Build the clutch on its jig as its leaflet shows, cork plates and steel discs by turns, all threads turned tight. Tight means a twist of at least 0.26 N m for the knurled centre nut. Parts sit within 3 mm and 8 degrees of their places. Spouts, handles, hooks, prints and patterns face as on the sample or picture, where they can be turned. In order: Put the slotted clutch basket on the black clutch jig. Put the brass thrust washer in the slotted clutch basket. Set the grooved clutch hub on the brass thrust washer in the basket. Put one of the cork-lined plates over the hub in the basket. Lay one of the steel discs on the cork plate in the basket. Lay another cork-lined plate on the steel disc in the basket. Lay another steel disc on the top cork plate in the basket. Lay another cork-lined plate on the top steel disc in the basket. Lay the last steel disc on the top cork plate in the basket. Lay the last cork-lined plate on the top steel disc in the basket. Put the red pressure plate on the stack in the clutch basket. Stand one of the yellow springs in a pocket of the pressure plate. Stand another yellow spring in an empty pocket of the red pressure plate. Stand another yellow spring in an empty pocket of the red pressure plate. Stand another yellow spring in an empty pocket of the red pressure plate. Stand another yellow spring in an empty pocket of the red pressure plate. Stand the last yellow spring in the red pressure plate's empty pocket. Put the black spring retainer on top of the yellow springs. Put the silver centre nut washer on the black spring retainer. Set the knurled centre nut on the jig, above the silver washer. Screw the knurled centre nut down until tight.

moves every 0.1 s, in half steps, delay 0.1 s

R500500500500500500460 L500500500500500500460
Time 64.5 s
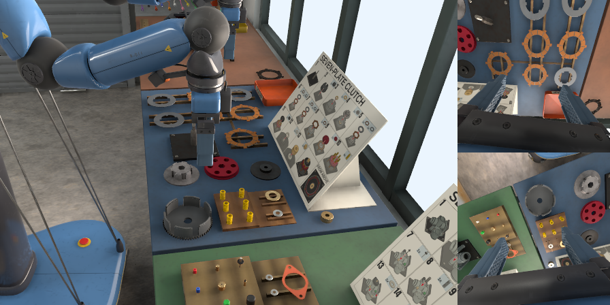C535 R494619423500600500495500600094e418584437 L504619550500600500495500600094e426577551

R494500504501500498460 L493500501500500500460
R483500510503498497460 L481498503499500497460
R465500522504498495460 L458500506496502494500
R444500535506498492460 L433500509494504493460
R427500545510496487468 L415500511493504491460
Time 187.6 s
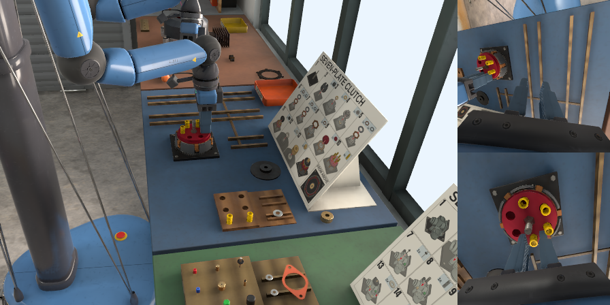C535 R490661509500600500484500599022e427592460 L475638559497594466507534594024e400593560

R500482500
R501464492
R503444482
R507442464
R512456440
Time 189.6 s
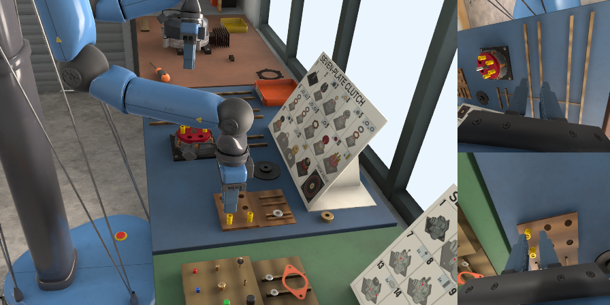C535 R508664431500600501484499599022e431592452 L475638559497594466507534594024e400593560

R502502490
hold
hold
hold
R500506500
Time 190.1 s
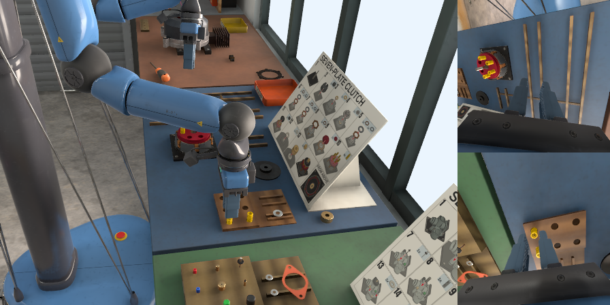C535 R508665429500600500484500599022e433592451 L475638559497594466507534594024e400593560

R499514502
R499520502
R500526500
R500522500
R500516500
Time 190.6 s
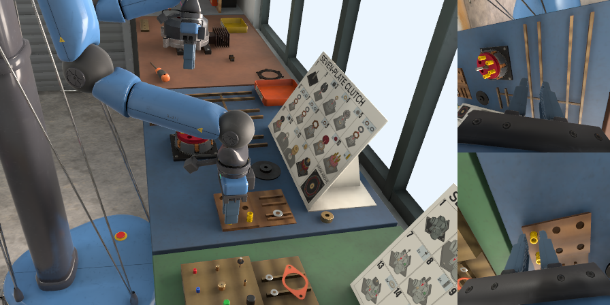C535 R508670429500600500484500599022e433592451 L475638559497594466507534594024e400593560

R500508500
R500502500
hold
hold
R500500500500500500478
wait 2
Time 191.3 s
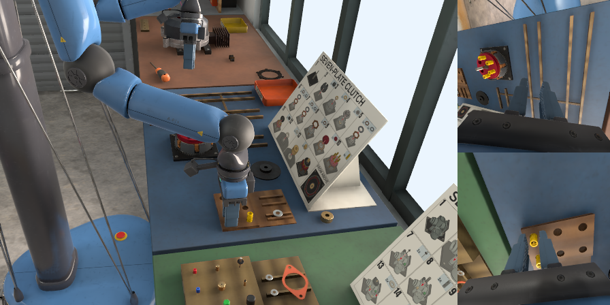C535 R508672429500600500484500599021e434592450 L475638559497594466507534594024e400593560

hold
hold
hold
R499492502
R498482504
R493470517
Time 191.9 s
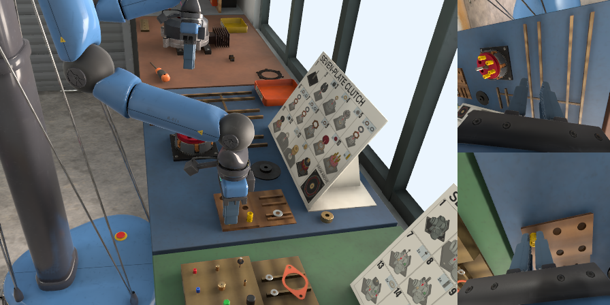C535 R508671429500600500484500599012e434592450 L475638559497594466507534594024e400593560

R484458539
R475458563
R467470584
R464480594
R463488597
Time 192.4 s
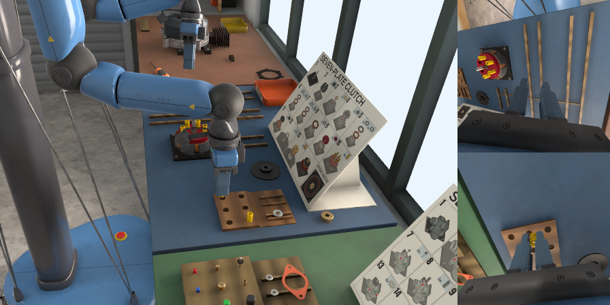C535 R502661445500600499484501599012e424593454 L475638559497594466507534594024e400593560

R463490597
R463492597
R463492597
R463490597
R463492597
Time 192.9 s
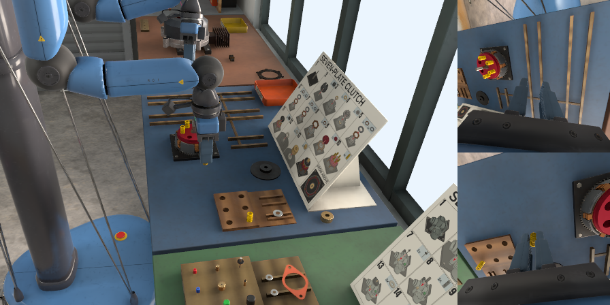C535 R491658472500600499484501599012e414593453 L475638559497594466507534594024e400593560

R465492598
R464494594
R468496584
R477500564
R486506542
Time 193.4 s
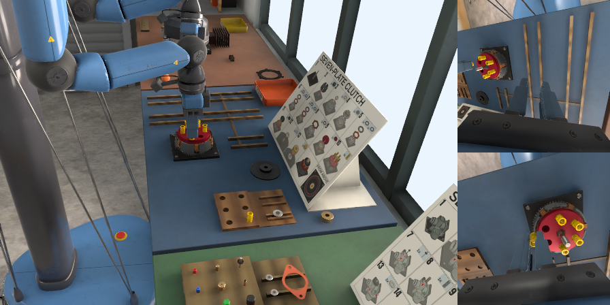C535 R481657497500600500484500599012e415593452 L475638559497594466507534594024e400593560

R493508521
hold
hold
R500498500
hold
R499504502
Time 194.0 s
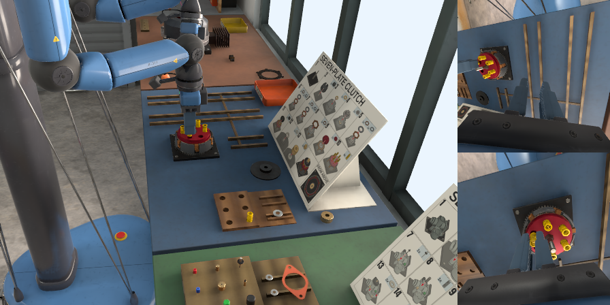C535 R480658500500600500484500599012e416593452 L475638559497594466507534594024e400593560

R499510502
R500514500
R500514500
R500510500
hold
